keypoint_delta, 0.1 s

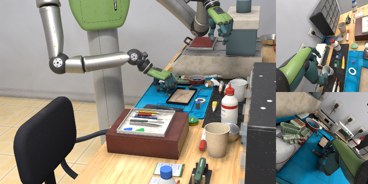R 90 644 1548, 20 98 -5, 95 -20 -24, 9, tips 17 30 106, 18 64 108, 6 43 75, -10 40 66, -21 39 60. L 290 390 1417, 1 100 0, -43 1 90, 40, tips 15 -9 115, 15 -85 117, 6 -43 74, -10 -41 66, -22 -39 59. Camera 644, -3 38 92, 100 7 0

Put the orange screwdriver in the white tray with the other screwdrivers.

R500502500507498498493501501t500505500i500495500m500500500r500500500l500500500 L500500500498500504502500496t500500500i500500500m500500500r500500500l501500500
